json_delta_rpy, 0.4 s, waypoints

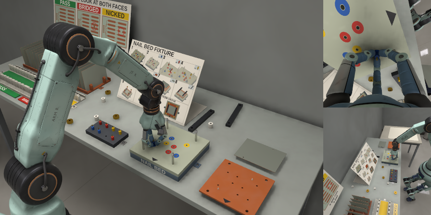R 385 -170 55, 0 1 -100, -22 97 1, 12, tips 0 -14 146, 12 6 146, -13 7 145. Base. Camera -463 -574 853, 76 32 -56, 37 -93 -4

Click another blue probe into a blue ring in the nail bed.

{"arm": {"position": {"x": 0.7, "y": -0.6, "z": 4.8}, "grip": 0.12, "thumb": {"thumb_x": 0.0, "thumb_y": -3.0, "thumb_z": 0.0}, "index": {"index_x": 2.2, "index_y": 1.8, "index_z": 0.2}, "middle": {"middle_x": -1.0, "middle_y": 1.0, "middle_z": 0.0}}}
